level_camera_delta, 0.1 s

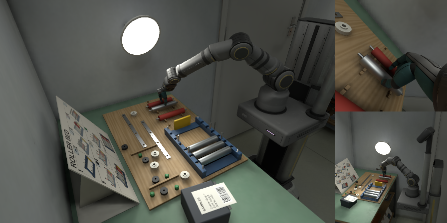R -45 593 986, 2 100 -3, -48 4 88, 21, tips 13 16 104, 13 62 106, 5 37 62. Base. Camera 647, -2 55 83, 100 4 0

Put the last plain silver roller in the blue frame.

R500519500500500500493t500505500i500494500m500500500 B500500500
